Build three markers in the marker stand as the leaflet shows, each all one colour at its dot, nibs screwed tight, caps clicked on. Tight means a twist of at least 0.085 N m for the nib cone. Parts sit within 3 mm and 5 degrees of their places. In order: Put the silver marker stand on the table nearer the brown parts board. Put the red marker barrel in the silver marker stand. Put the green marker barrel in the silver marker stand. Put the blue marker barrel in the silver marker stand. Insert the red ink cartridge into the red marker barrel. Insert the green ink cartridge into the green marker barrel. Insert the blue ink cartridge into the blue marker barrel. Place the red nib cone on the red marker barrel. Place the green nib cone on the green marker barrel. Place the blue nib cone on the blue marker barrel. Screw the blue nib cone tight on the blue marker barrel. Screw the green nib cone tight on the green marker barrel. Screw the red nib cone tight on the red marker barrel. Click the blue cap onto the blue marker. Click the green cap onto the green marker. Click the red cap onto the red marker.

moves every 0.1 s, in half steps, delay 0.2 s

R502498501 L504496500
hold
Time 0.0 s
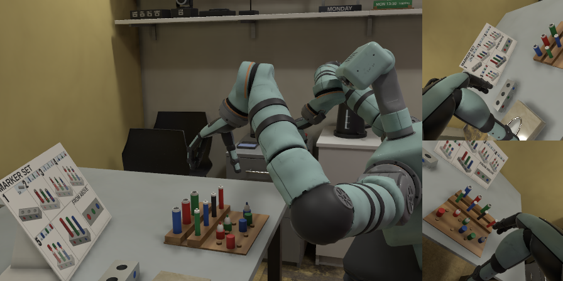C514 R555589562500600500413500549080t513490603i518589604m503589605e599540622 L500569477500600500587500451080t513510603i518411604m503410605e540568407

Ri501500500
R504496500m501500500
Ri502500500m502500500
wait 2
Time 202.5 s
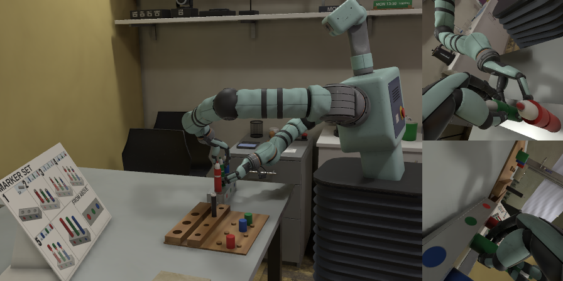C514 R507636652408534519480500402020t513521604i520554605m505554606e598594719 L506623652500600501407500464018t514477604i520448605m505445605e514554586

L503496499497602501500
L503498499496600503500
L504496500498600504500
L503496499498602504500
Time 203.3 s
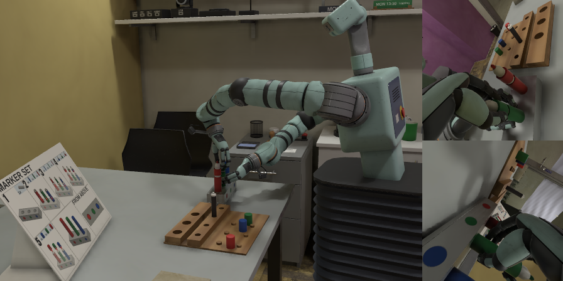C514 R507636652408534519480500402020t513521604i520554605m505554605e598595719 L506623653500600501463499593018t514477605i520448605m505445606e527547616

L500498496498602504500
L501496498499600502500
L501496498499600502500
L499498497499600502500
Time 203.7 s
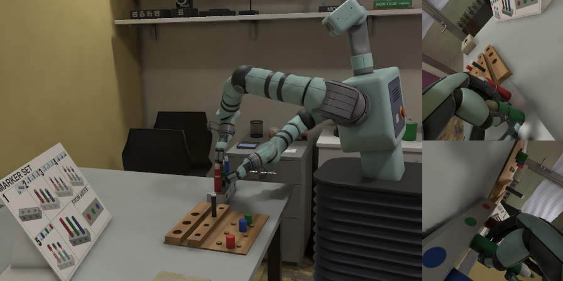C514 R507636652408534519480500402020t513522604i520555605m506554606e598595719 L506623653500600500530500595018t514477605i520448605m505446606e528540615

L502496496500600500500
L502496496500602500500
L499498497500602500500
L499498497500602500500
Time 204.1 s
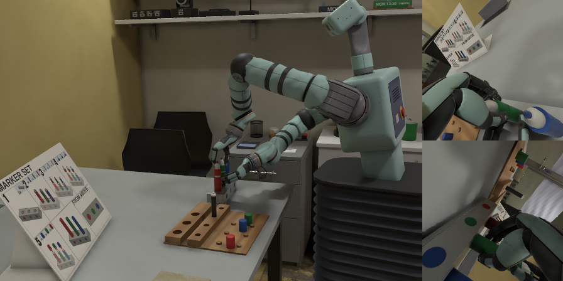C514 R507636652408534519480500402020t513522604i520555605m506555606e598595719 L506623653500600500592500538018t514477605i520448605m505446606e526528607

L501498498500600500500
L502498496501600498500
L502498496503578499500
L502498496502538501500t498485495
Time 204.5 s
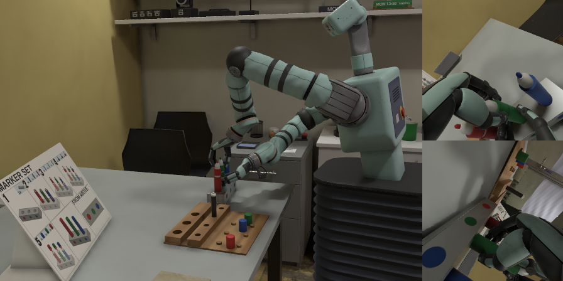C514 R507636652408534519480500402020t513522604i520555605m506555606e598595718 L506623653500600499593500462018t514477605i520448605m505446606e522524594

hold
hold
L503496499t499489497i499504499m500506498
Lt500496499i500501499m500502499
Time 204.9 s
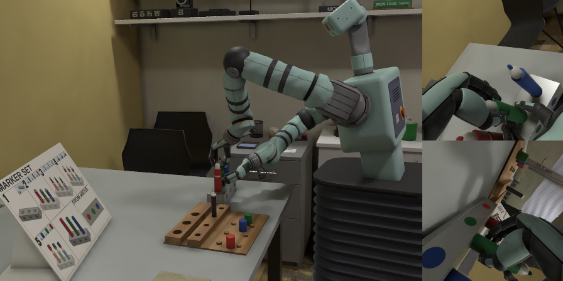C514 R507636652408534519480500402020t512522604i520555605m506555606e598595718 L506623653499600500585500447018t513477604i520448605m505445606e521524590

Rm499490496 Lt500501500i500499500m500499500
L501496498501492498500t500501500i500499500
L501496498501456498500t500502500i500498500m500499500
L503498499500420500500t500502500i500498500m500498500
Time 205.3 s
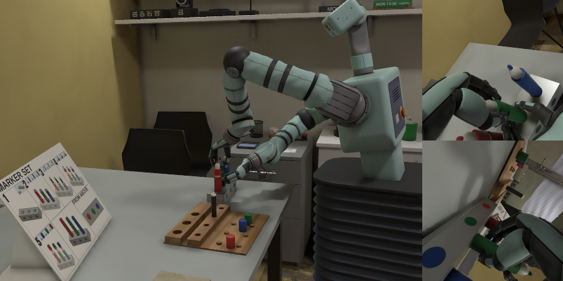C514 R507636652408534519480500402020t512522604i520555605m505555606e598595718 L506623652500600500586500450021t513479604i521447605m506444606e521524590

L504498500499404502500t500506500i500493500m500494499
L504498500499400502500t500508500i500489500m500492499
L504496500499398502500t500506500i499490500
L503498499500398500500t500502500i499495500
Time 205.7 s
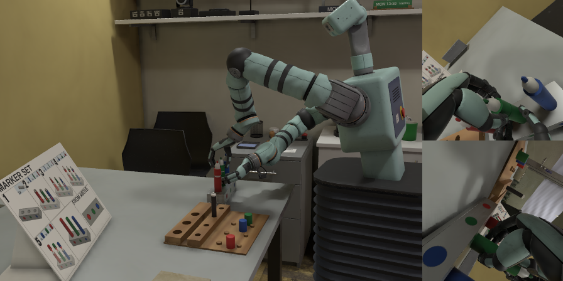C514 R507636653408534519480500402020t513522604i520555605m505554606e598595719 L506623652500600500599500516031t513484604i521440605m506439605e525527603

L503498499500400500500
L503496499500400500500
L503498499500400500500
L503498499500402500500
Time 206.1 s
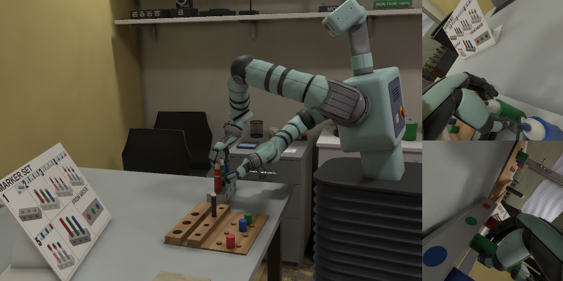C514 R507636652408534519480500402020t513522604i520555605m505554606e598595719 L506623652500600500558500582038t513486604i520435605m506435605e527534613

L503498499500400500500
L503498499500400500500
L501498498500402500500
L501498498500402500500
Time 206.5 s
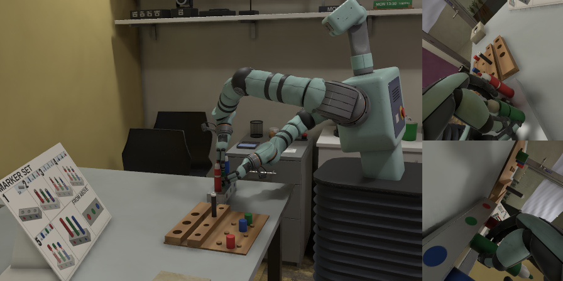C514 R507636652408534519480500402020t513522604i520555605m505554606e598595719 L506623653500600500483500599038t513486604i520435605m506435605e528544617

L504498497500402500500
L503498495500402500500
L503498495502402501500
L502496496502402501500
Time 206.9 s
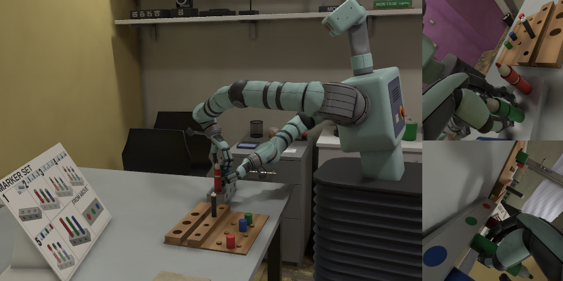C514 R507636652408534519480500402020t513522604i520555605m505554606e598594719 L506623653500600499419500559038t513486604i520435605m506435605e524552612

L502496496502402501500
L502498496502400501500
L504496497503400499500
L504496497503400499500
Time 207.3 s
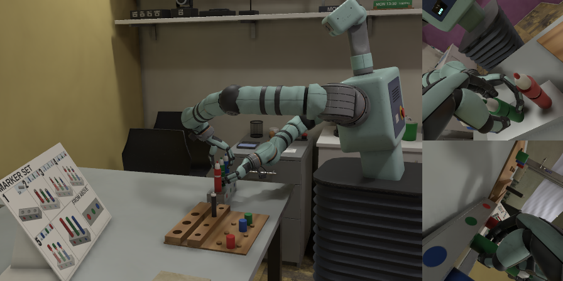C514 R507636652408534519480500402020t513522604i520555605m505554606e598595719 L506623653499600499401499486038t513486604i520435605m506435605e516554593

L503496499504400502500
L502496501504400502500
L504496500504400502500
L504494500504408502500e505446466
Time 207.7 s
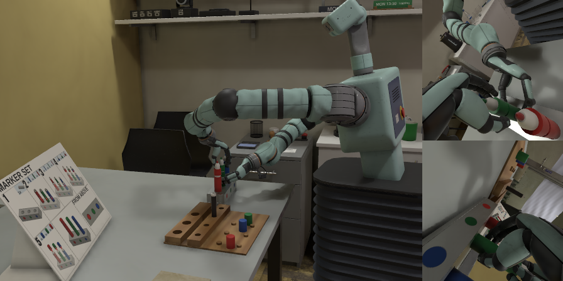C514 R507636652408534519480500402020t513522604i520555605m505554606e598595719 L506623652500600498440499420038t513486604i520435605m506435605e513552572

L506494501504444500500
L506494501502482501500
hold
L504496502502500501500
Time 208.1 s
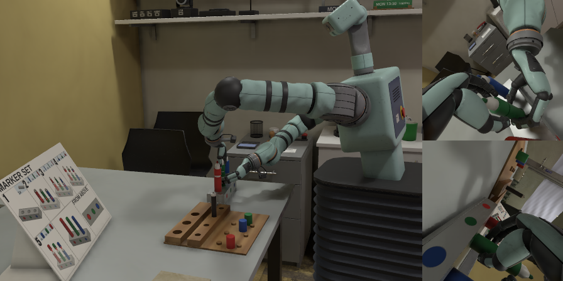C514 R507636652408534519480500402020t513522604i520555605m505554606e598595719 L506623652500600499481499402038t513486604i520435605m506435605e514544568

hold
hold
Lt499496500i500502500m500502500
Lt499494500i500505500m500505500
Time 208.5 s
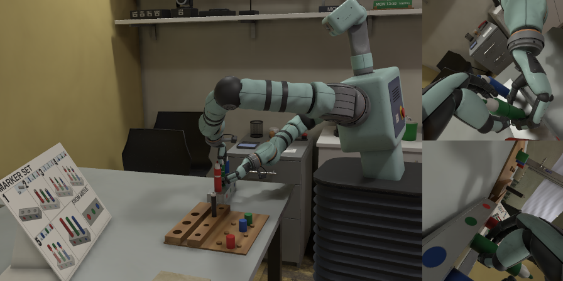C514 R507636652408534519480500402020t513522604i520555605m505554606e598594719 L506623653500600500481500402038t513486604i520435605m506435605e514544568

hold
Lt500495500i500505500m500505500
Rt499514496 Lt500496500i500505500m500505500
Lt500496500i500505500m500505500
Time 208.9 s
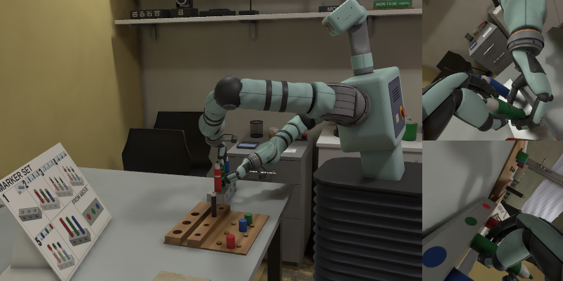C514 R507636652408534519480500402020t513522604i520555605m505554606e598594719 L506623653500600500481500402027t512480604i520440605m506440605e514544568

Lt500496500i500505500m500505500
Lt500501500i500505500m500505500
L503496499500508500500t500499500i500501500m500501500
L503498499497544501500t501492498i500502499m500502499
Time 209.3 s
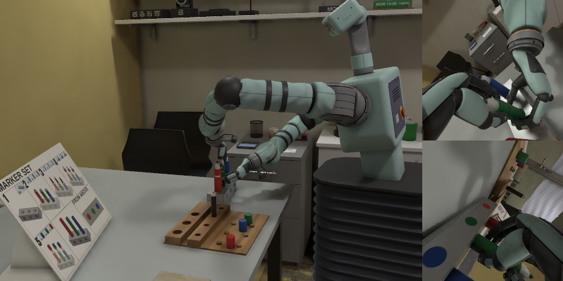C514 R507636652408534519480500402020t513522604i520555605m505554606e598595719 L506623653500600500481500402021t513478605i520445606m506445606e514544568

L503500499497582501500t501485496i499503499m500504498
L503498499501598498500t501483495i499506498m500506497
L504498500501600498500t500485496i499507498
L504498500500600500500i499508498m499508497
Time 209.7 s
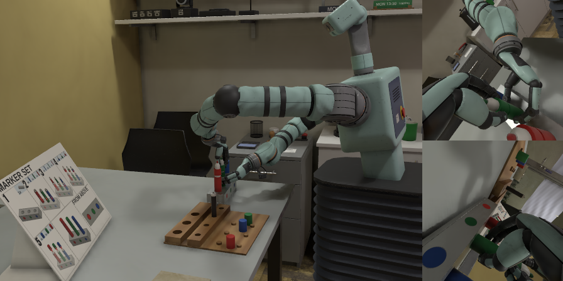C514 R507636652408534519480500402020t512522604i520554605m505554606e598595718 L506623652500600500434499425019t513476604i520444605m506445605e513552573

L504498500499602502500
L504498500499602502500
L504498502497602501500
L504498502496602503500
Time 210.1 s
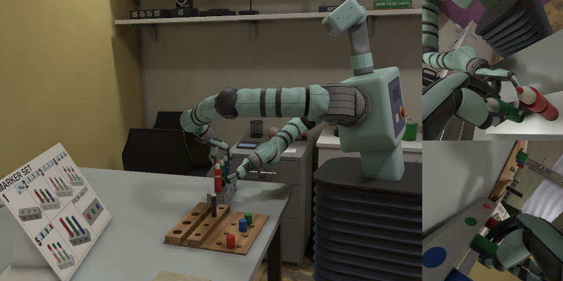C514 R507636652408534519480500402020t512522604i520554605m505554606e598595718 L506623652500600501400500493018t513476604i520445605m505445605e516554594

L503496499498602504500
L504496497498602504500
L504496497498602504500
L502496496498602504500
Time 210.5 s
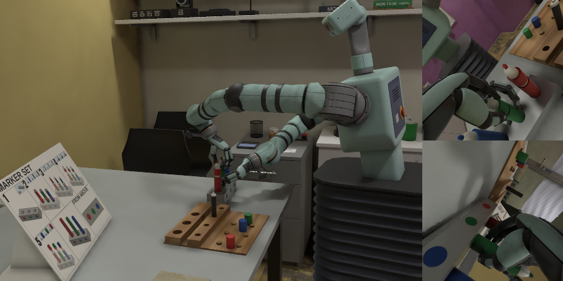C514 R507636652408534519480500402020t512521604i520554605m505554606e598595719 L506623653501600501424500565018t513477604i520445605m505445605e524552612

L502498496498602504500
Rt501514497 L500498496498602504500
L500496496499602502500
L499496497499600502500
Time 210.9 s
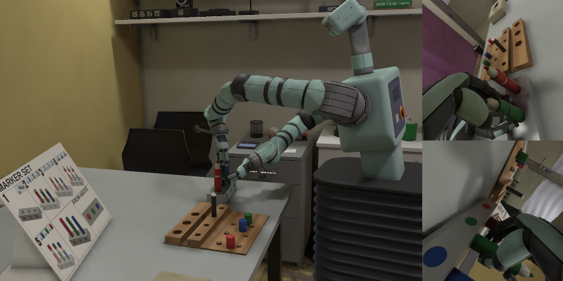C514 R507636652408534519480500402020t512521604i520554605m505554606e598595719 L507623653500600500492500600018t513477604i520445605m505446605e528544616

L499498497499598502500m501506498
L501498498499600502500
L502496496500600500500
L500496496500600500500
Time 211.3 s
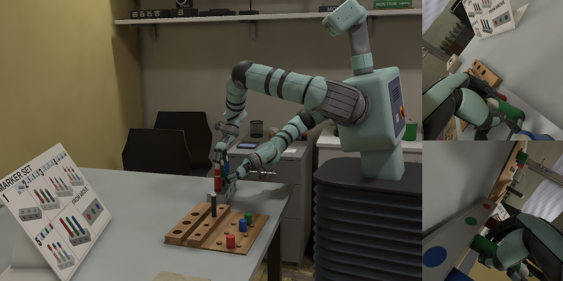C514 R507636652408534519480500402020t512521605i520554605m505554606e598595718 L506623653500600500564500577018t513477604i520446605m505445605e527534613

L499498497500600500500
L500498500500600500500
L501498498500600500500
L499498497500598500500
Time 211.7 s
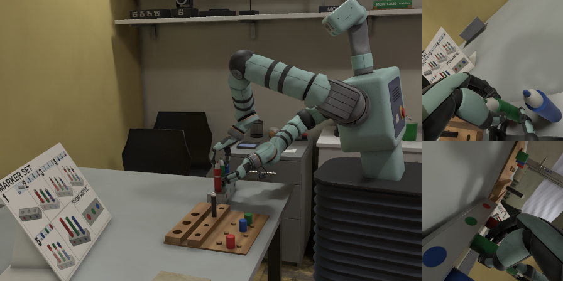C514 R507636652408534519480500402020t512521605i520554605m505554606e598595718 L506623653500600499598500518019t513477604i520445605m506445605e526527606

L499498497503592499500
L501496498503556499500
L499496497500518500500
Rt502514496m500492496
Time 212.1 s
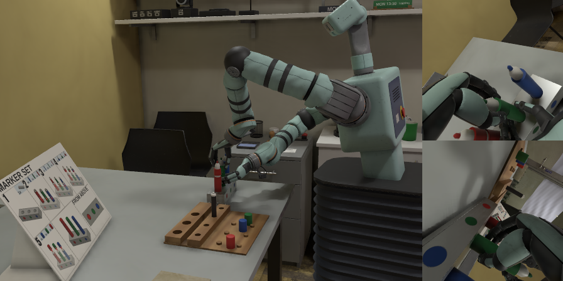C514 R507636652408534519480500402020t512521605i520554605m505554606e598595719 L506623652500600500586500449018t513477604i520445605m506445605e521524591

hold
hold
hold
L501498498
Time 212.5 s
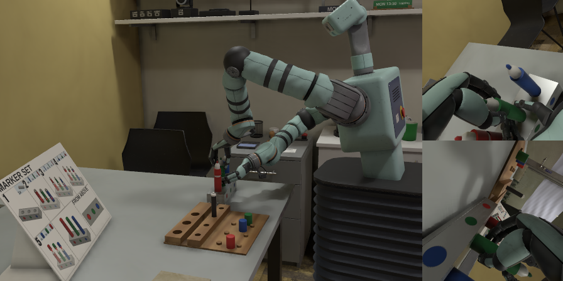C514 R507636652408534519480500402020t513522604i520554605m505554605e598594718 L506623653500600499585500448019t513477604i520445605m506445605e521524590

L499498497
hold
hold
hold
